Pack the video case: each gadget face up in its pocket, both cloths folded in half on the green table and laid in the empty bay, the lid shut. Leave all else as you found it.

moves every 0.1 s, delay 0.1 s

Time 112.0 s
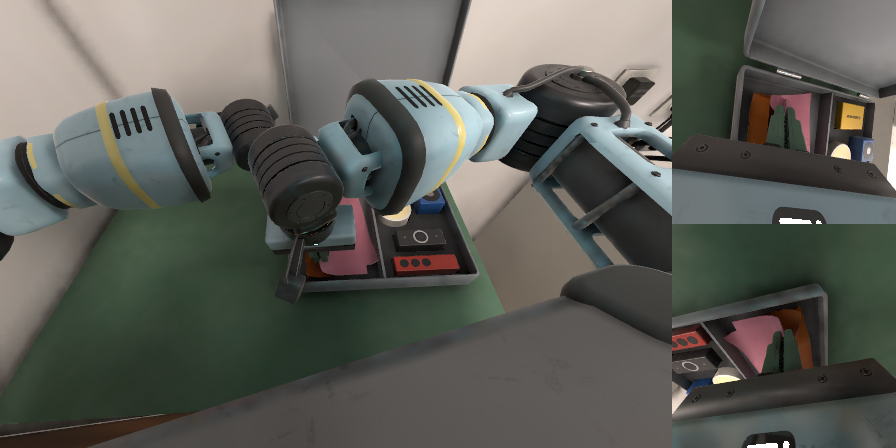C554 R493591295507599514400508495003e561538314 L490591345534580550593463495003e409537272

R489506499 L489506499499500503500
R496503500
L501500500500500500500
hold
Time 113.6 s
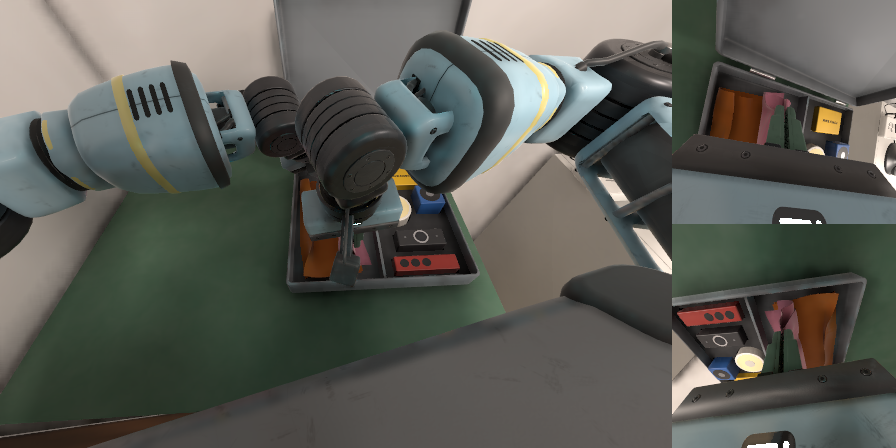C554 R508581297507599515401510486003e575532313 L501582346532578554591460503003e416533275

R521485502500497501500 L516487502501498498500e514492504
R518488501499497500500 L514490501501498498500
R511493501 L508493501
hold
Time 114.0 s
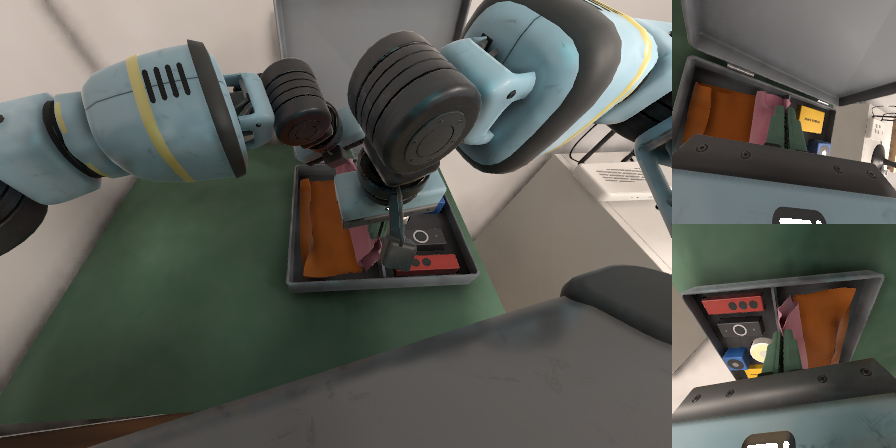C554 R517575298506599515402508481003e587525310 L507576347534576556590457505003e421531277

hold
hold
R500500500
hold
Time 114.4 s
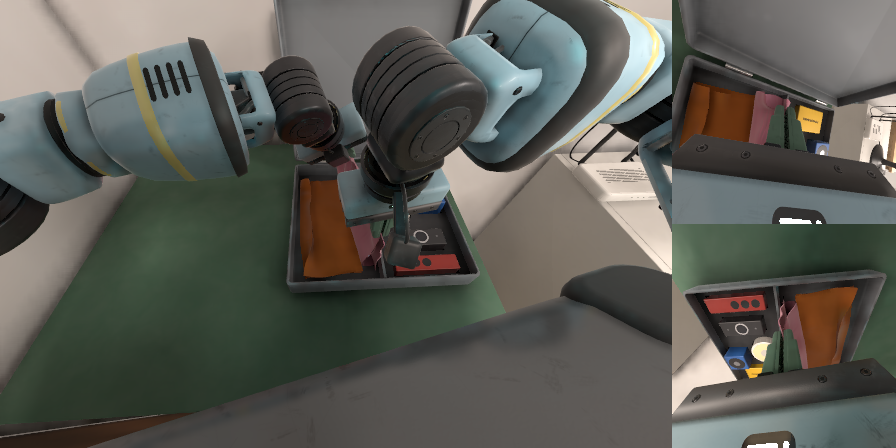C554 R517575298506599515402509481003e588525310 L507576347534576556590456505003e422530277

hold
hold
hold
hold
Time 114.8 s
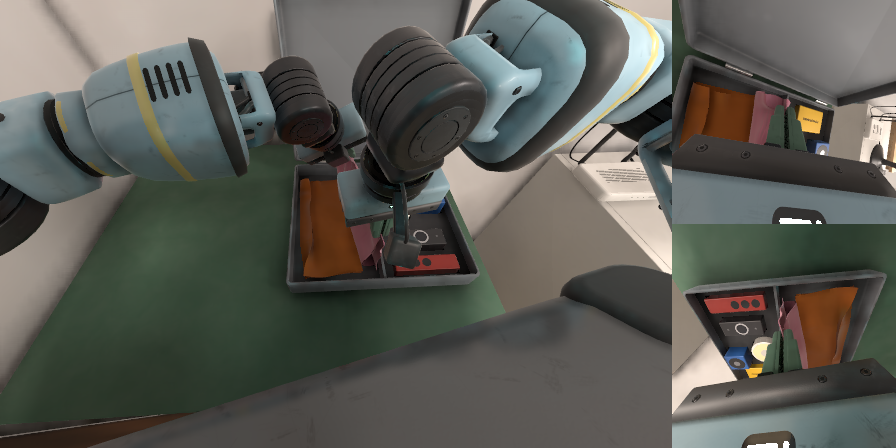C554 R517575298506599515402509481003e588525310 L507576347534576556590456505003e422530277

hold
hold
R499501500 L499501500
R496507500 L495507500499499501500
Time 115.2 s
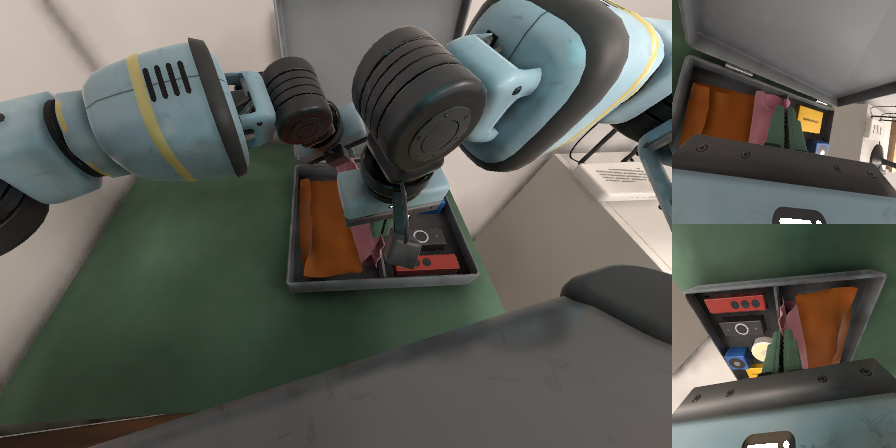C554 R517575298506599515402509481003e588525310 L507576347534576556590456505003e422530277

R491514500500499500500 L490513500499498502500
R486517500 L485515500499498503500
R483517499501501499500 L483514499499500503500
R480516498 L483514499499501504500
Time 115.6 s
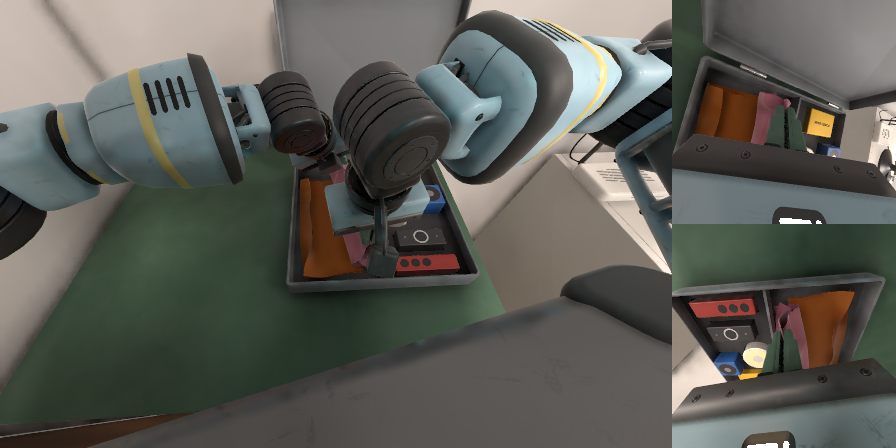C554 R513581297506599515402509481003e584528311 L502581347530578555591459508003e420532276

R479515499500501499500 L483514499500500504500
R480515499500501499500 L483513499500500504500
R480515499500502500500 L482514499499500503500
R480516498500502500500 L483514499499501503500
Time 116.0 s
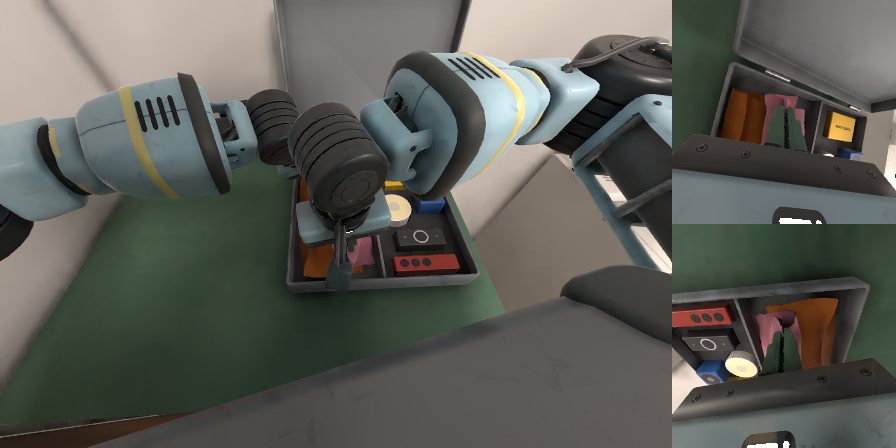C554 R504587297508598516402511483003e573531313 L495587346526580555593465507003e416534275

R481516499500501499500 L483514499499501504500
R482514499501501499500e477504500 L484512500499500504500
R484512499 L487510500499500503500
R490506499500501500500 L492506500
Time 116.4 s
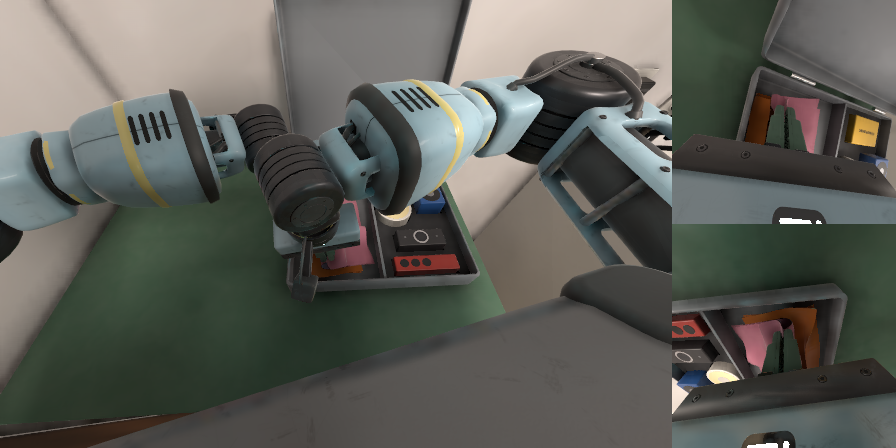C554 R496594296510598516402512485003e563535314 L488593346522582553595470507003e412536274

hold
R500500500
R501500500
L500500500
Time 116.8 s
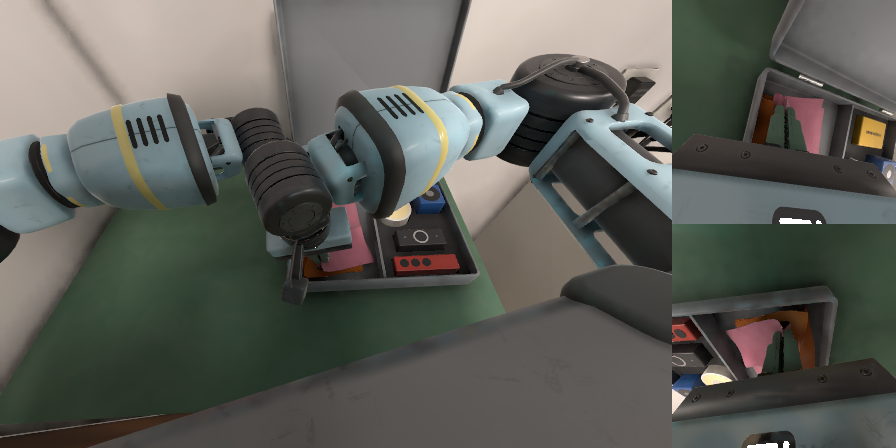C554 R494595296510598516402512486003e560535314 L487594346522582553595470507003e411536274

hold
hold
R500500500500500500515 L500500500500500500515
hold
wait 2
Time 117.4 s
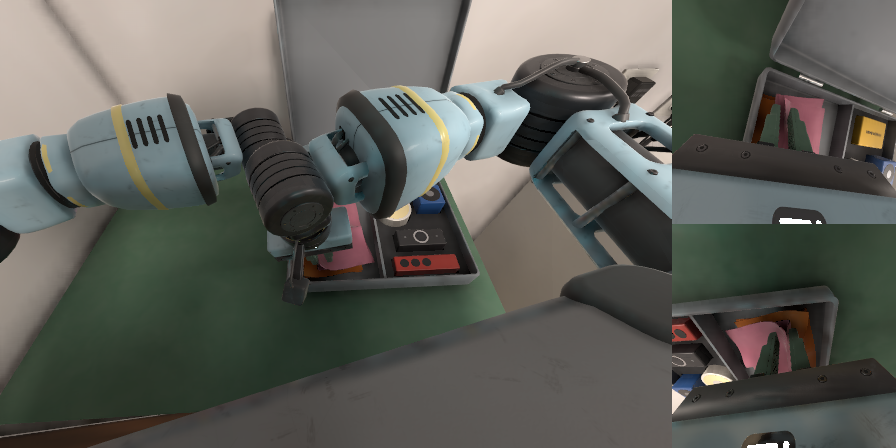C554 R494595296510598516402512486018e561535314 L487594346522582553595470507018e411536274

R500493500 L500493500
R500481500 L500481500e499486499
R500469501500498500500 L497470500499500500500
R501461503500496499500 L492464499497501501500
